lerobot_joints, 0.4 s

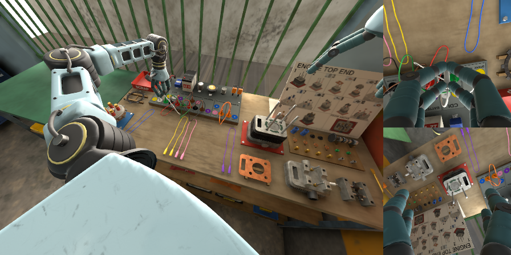R joints 126 -12 -127 23 -37 107 121, 548 -24 1226, 0 0 -100, 0 100 0, 112, tips 19 -66 131, 19 66 131, -19 66 131, -19 -66 131. L joints 108 82 -115 80 -85 92 103, 404 539 951, -16 -4 -99, -27 96 1, 0, tips 19 5 131, 19 -7 131, -19 -8 131, -19 9 132. Torso joints 707. Base. Head 43 54. Camera 108 52 1398, 43 40 -81, 68 -74 0
{"right_j1.pos": 125.9, "right_j2.pos": -11.7, "right_j3.pos": -127.3, "right_j4.pos": 23.1, "right_j5.pos": -36.9, "right_j6.pos": 107.3, "right_j7.pos": 121.0, "right_grip.pos": 100, "right_thumb_x.pos": 18.6, "right_thumb_y.pos": -65.9, "right_thumb_z.pos": 131.2, "right_index_x.pos": 18.6, "right_index_y.pos": 65.7, "right_index_z.pos": 131.2, "right_middle_x.pos": -18.6, "right_middle_y.pos": 65.7, "right_middle_z.pos": 131.2, "right_ring_x.pos": -18.6, "right_ring_y.pos": -65.7, "right_ring_z.pos": 131.2, "left_j1.pos": 108.3, "left_j2.pos": 81.6, "left_j3.pos": -115.5, "left_j4.pos": 80.0, "left_j5.pos": -84.6, "left_j6.pos": 92.4, "left_j7.pos": 103.3, "left_grip.pos": 0, "left_thumb_x.pos": 18.6, "left_thumb_y.pos": 5.4, "left_thumb_z.pos": 130.5, "left_index_x.pos": 18.6, "left_index_y.pos": -6.9, "left_index_z.pos": 130.7, "left_middle_x.pos": -18.6, "left_middle_y.pos": -8.4, "left_middle_z.pos": 131.4, "left_ring_x.pos": -18.6, "left_ring_y.pos": 9.3, "left_ring_z.pos": 131.5, "t1.pos": 707.3, "forward.pos": 0.0, "left.pos": 0.0, "turn_left.pos": 0.0, "pan.pos": 42.6, "tilt.pos": 53.7}

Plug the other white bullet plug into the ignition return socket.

{"right_j1.pos": 125.8, "right_j2.pos": -11.8, "right_j3.pos": -127.3, "right_j4.pos": 22.9, "right_j5.pos": -36.9, "right_j6.pos": 107.3, "right_j7.pos": 121.0, "right_grip.pos": 100, "right_thumb_x.pos": 18.6, "right_thumb_y.pos": -65.8, "right_thumb_z.pos": 131.2, "right_index_x.pos": 18.6, "right_index_y.pos": 65.7, "right_index_z.pos": 131.2, "right_middle_x.pos": -18.6, "right_middle_y.pos": 65.7, "right_middle_z.pos": 131.2, "right_ring_x.pos": -18.6, "right_ring_y.pos": -65.7, "right_ring_z.pos": 131.2, "left_j1.pos": 106.3, "left_j2.pos": 85.5, "left_j3.pos": -113.5, "left_j4.pos": 88.3, "left_j5.pos": -97.2, "left_j6.pos": 67.9, "left_j7.pos": 119.8, "left_grip.pos": 0, "left_thumb_x.pos": 18.6, "left_thumb_y.pos": 1.6, "left_thumb_z.pos": 129.0, "left_index_x.pos": 18.6, "left_index_y.pos": -0.6, "left_index_z.pos": 128.2, "left_middle_x.pos": -18.6, "left_middle_y.pos": 0.6, "left_middle_z.pos": 127.4, "left_ring_x.pos": -18.6, "left_ring_y.pos": 0.2, "left_ring_z.pos": 128.0, "t1.pos": 707.4, "forward.pos": 0.0, "left.pos": 0.0, "turn_left.pos": 0.0, "pan.pos": 42.6, "tilt.pos": 53.7}
